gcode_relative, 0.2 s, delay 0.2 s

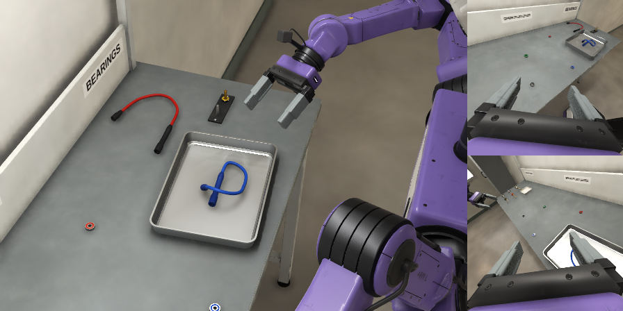R 446 -127 1144, 37 79 -50, 85 -50 -16, 94. L 356 500 1066, 63 -57 -53, -69 -72 -4, 94. Base. Camera 181 876 1985, 23 -69 -68, -94 -34 2

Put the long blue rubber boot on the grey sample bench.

T2 G91 G1 X0.6 Y-0.8 Z-0.2
M100 (base) 2.4 0.0 0.5
